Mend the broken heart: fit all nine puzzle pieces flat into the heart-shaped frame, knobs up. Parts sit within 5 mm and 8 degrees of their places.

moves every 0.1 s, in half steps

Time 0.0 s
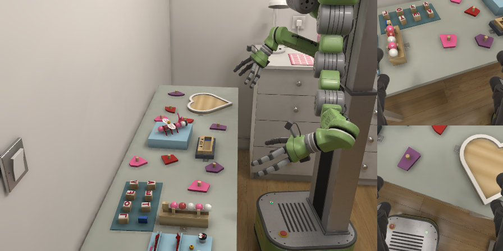C527 R567672712438578490477494597126t518426647i518574647m482574647r482426647e678644730 L560671528422552536544503590126t518574647i518426647m482426647r482574647e624648581

R501500503 L501498503
B500503500
B502511500
L500500500 B504521500
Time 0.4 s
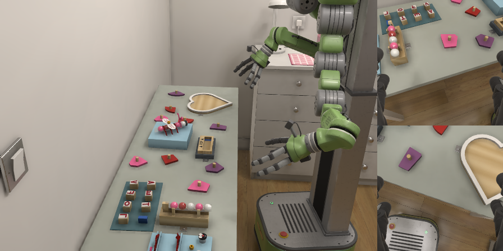C527 R567672710438578489477495597126t518426647i518574647m482574647r482426647e678644729 L560670527422552536544503590126t518574647i518426647m482426647r482574647e624648579

B505532500
B506541500
B508549501
B509554501
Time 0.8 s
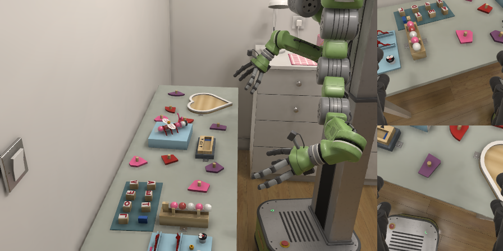C527 R564672691438578489476494597126t518426647i518574647m482574647r482426647e676644713 L558671508422552536543503590126t518574647i518426647m482426647r482574647e622648563

B509558500
B509558500
B509557500
B509553501
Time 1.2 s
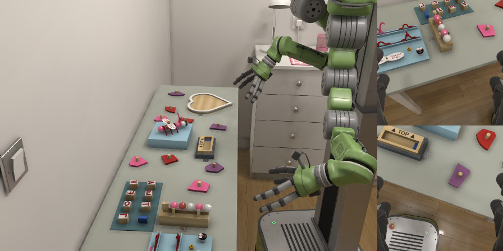C527 R562672666438578490476494597126t518426647i518574647m482574647r482426647e674644688 L556671483422551536544502590126t518574647i518426647m482426647r482574647e620648538

B508548500
B507541500
B505532500
B503521500
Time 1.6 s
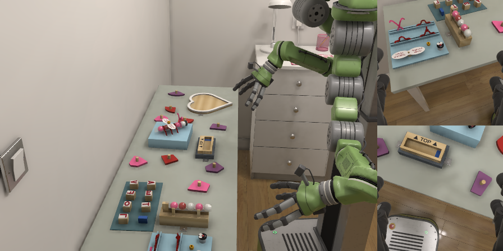C527 R560672649438578490476494597126t518426647i518574647m482574647r482426647e672644670 L554672466422551536544502590126t518574647i518426647m482426647r482574647e618648521

B501510500
hold
hold
R500500504
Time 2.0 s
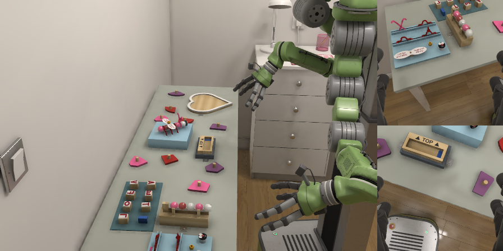C527 R560672649438578489477495597126t518426647i518574647m482574647r482426647e672644667 L554671466422552536544503590126t518574647i518426647m482426647r482574647e617648518

hold
hold
hold
hold
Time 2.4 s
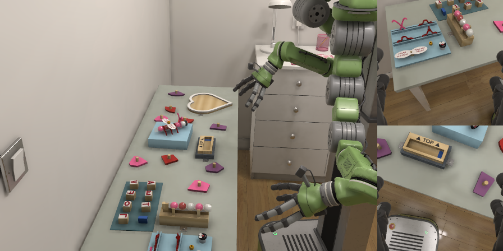C527 R560672648438578490476494597126t518426647i518574647m482574647r482426647e671644668 L554671465422551536544502590126t518574647i518426647m482426647r482574647e617648518

hold
hold
R501502503 L501500503
R499512502e499512502 L500512500e501512498
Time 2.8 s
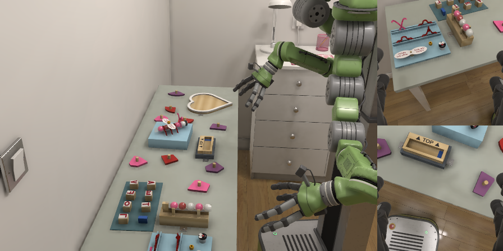C527 R560672649438578490476494597126t518426647i518574647m482574647r482426647e671644668 L554672466422552536544503590126t518574647i518426647m482426647r482574647e617648518

R500528500e499530502 L500528500e501530498
R500544500e500542500 L499544502e500544500
R501554503e503544499 L499550502e500546500
R500554504e503544499 L501552503e500546500
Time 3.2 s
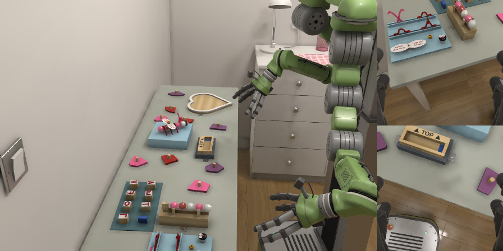C527 R560682649438578490476494597126t518426647i518574647m482574647r482426647e671652668 L554681465422552536544503590126t518574647i518426647m482426647r482574647e617656518

R501548503e502546501 L501546503e500546500
R501540503e499546502 L501538503e500544500
R501528503e496542500 L499526502e500538500
R499512502
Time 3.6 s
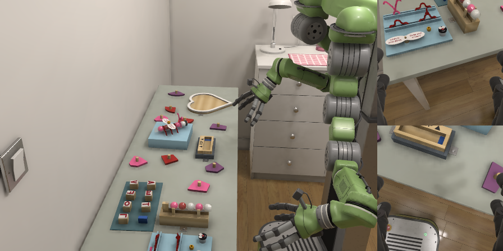C527 R560689649438578490476494597126t518426647i518574647m482574647r482426647e671661668 L554689466422551536543503590126t518574647i518426647m482426647r482574647e617665518

hold
hold
hold
hold
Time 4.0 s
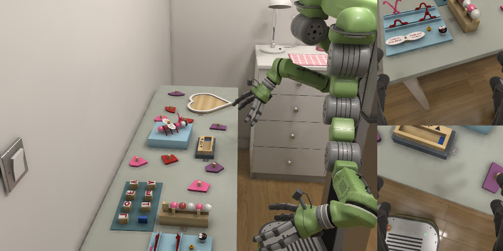C527 R560689649438578490476494597126t518426647i518574647m482574647r482426647e671662668 L554689466422552536544503590126t518574647i518426647m482426647r482574647e617665518

R490502484t500504500i500496500m500496500r500504500
R478504463t500509500i500491500m500491500r500509500
R461508438498498499500t500512500i500489500m500489500r500511500
R450510419497498501500t500510500i500489500m500489500r500511500
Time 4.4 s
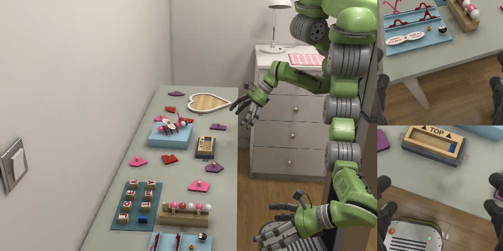C527 R554690639438578489476495597110t518437647i518563647m482563647r482437647e661666676 L554689466422551536544503590126t518574647i518426647m482426647r482574647e617665518

R444508408497498501500t500507500i500489500m500489500r500511500
R445508406497496501500t500505500i500489500m500489500r500511500
R445508406t500505500i500489500m500489500r500511500
R446508408497498501500t500506500i500489500m500489500r500511500
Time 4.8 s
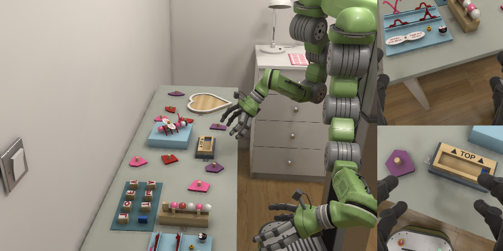C527 R541692619438577487474495597089t518445647i518550647m482550647r482450647e638674673 L553689465422552536543503590126t518574647i518426647m482426647r482574647e617665518

R446508408496496500500t500507500i500489500m500489500r500511500
R446508408t500508500i500489500m500489500r500511500
R446508408t500509500i500489500m500489500r500511500
R446508408497498501500t500509500i500488500m500488500r500512500
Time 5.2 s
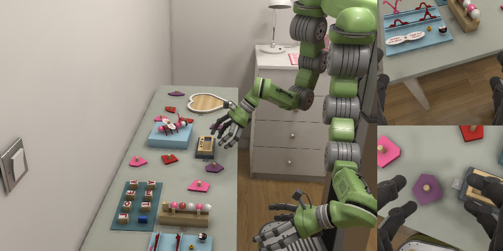C527 R530694599438577485473497596066t518455647i518537647m482537647r482463647e621676659 L553689466422552536543503590126t518574647i518426647m482426647r482574647e617665518

R446510408496496500500t500509500i500488500m500488500r500512500
R445510410t500509500i500494500m500494500r500506500
R445508410496496500500t500512499i500494499m500494499r500505499
R445510410t500512499
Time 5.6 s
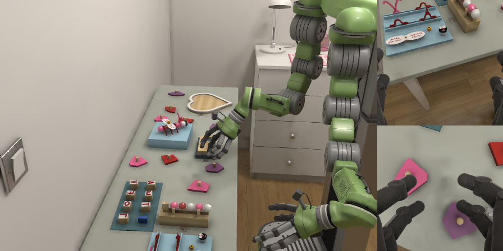C527 R518696579439577483471499596044t518468647i518528647m482528647r482472647e608674645 L553689465422552536543503590126t518574647i518426647m482426647r482574647e617665518

R448512414497496501500t500508498i500485496m500485496r500515496
R451516420t500501500i500499500m500499500r500501500
R462518436497498501500t500503500i500497500m500497500r500503500
R474518457t500501501i500506502m500506502r500494502
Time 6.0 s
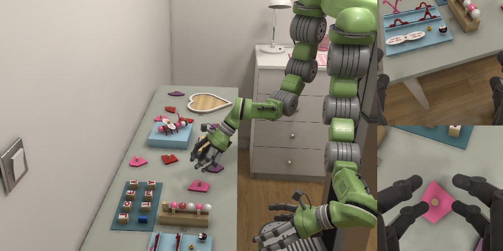C527 R508700563439577482470499595032t518474646i518522646m482522646r482477646e597669632 L553689465422552536543502590126t518574647i518426647m482426647r482574647e617665518

R486512482
R496506498
Rr500499500
hold
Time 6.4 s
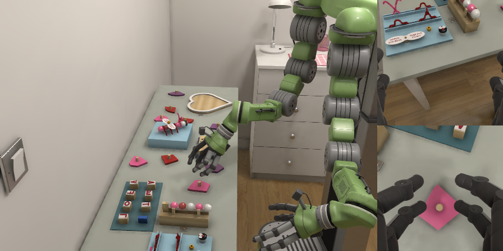C527 R507701561439577481470500595036t518474647i518526647m482526647r482474647e595669630 L554689466422552536544503590126t518574647i518426647m482426647r482574647e618665518

hold
hold
hold
R501498503
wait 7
R503498504
hold
